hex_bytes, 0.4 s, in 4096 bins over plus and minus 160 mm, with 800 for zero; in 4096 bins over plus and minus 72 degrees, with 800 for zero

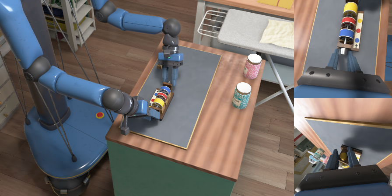R 20 1015 849, 61 74 30, -79 52 31, 30. L 93 1015 1031, -2 85 -53, -91 21 36, 29. Base. Camera 1069, 0 73 68, 100 0 0

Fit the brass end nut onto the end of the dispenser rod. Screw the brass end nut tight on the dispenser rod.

7EF7EE7ECA9E809678ADE8048117EE4CC801627B0E800800800
